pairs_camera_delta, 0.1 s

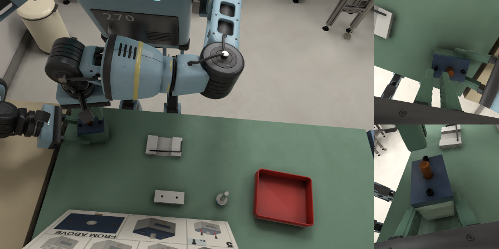R -295 21 772, 78 16 61, 17 88 -45, 48. L -243 -25 703, -4 47 88, -99 8 -9, 13. Base. Camera 740, 5 -46 -89

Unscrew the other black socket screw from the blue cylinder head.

R: position x=+0 y=+0 z=+0 rotation rx=-0.1 ry=+0.1 rz=+0.0 grip=-10 | L: position x=-6 y=-1 z=-4 rotation rx=-1.2 ry=+13.4 rz=+24.8
